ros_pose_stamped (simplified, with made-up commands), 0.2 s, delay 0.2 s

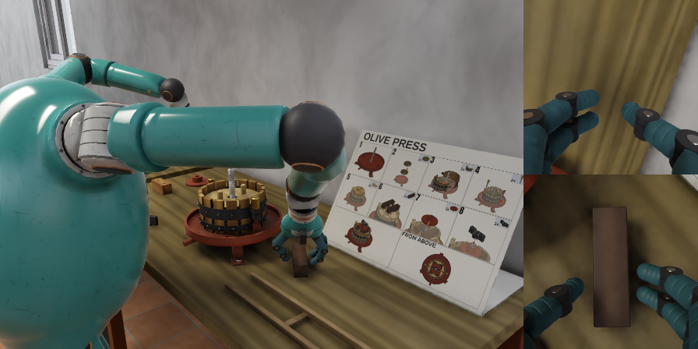R 427 -241 838, 25 34 -90, 79 -62 -1, 47, tips 0 -33 145, 12 32 146, -12 32 147. L 497 303 974, 41 5 -91, 90 18 41, 20, tips 0 18 146, 12 -18 146, -12 -18 147. Base. Camera -212 -948 1338, 58 76 -30, 79 -61 -3
right_pose: {position: {x: 0.4270, y: -0.2411, z: 0.8379}, orientation: {x: -0.879, y: -0.425, z: -0.193, w: 0.102}}
right_gripper: {position: 0.0474}
right_thumb: {thumb_x: 0.0000, thumb_y: -0.0329, thumb_z: 0.1451}
right_index: {index_x: 0.0115, index_y: 0.0317, index_z: 0.1464}
right_middle: {middle_x: -0.0115, middle_y: 0.0315, middle_z: 0.1466}
left_pose: {position: {x: 0.4973, y: 0.3026, z: 0.9744}, orientation: {x: 0.623, y: 0.753, z: 0.153, w: 0.143}}
left_gripper: {position: 0.0196}
left_thumb: {thumb_x: 0.0000, thumb_y: 0.0184, thumb_z: 0.1458}
left_index: {index_x: 0.0115, index_y: -0.0183, index_z: 0.1463}
left_middle: {middle_x: -0.0115, middle_y: -0.0183, middle_z: 0.1467}
base: {forward: 0.0000, left: 0.0000, turn_left: 0.000}

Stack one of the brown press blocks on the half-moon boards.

right_pose: {position: {x: 0.4270, y: -0.2417, z: 0.8365}, orientation: {x: -0.879, y: -0.424, z: -0.193, w: 0.101}}
right_gripper: {position: 0.0386}
right_thumb: {thumb_x: 0.0000, thumb_y: -0.0289, thumb_z: 0.1451}
right_index: {index_x: 0.0115, index_y: 0.0267, index_z: 0.1464}
right_middle: {middle_x: -0.0115, middle_y: 0.0265, middle_z: 0.1466}
left_pose: {position: {x: 0.4973, y: 0.3027, z: 0.9741}, orientation: {x: 0.623, y: 0.753, z: 0.153, w: 0.143}}
left_index: {index_x: 0.0115, index_y: -0.0181, index_z: 0.1463}
left_middle: {middle_x: -0.0115, middle_y: -0.0182, middle_z: 0.1468}
base: {forward: 0.0001, left: 0.0002, turn_left: 0.000}
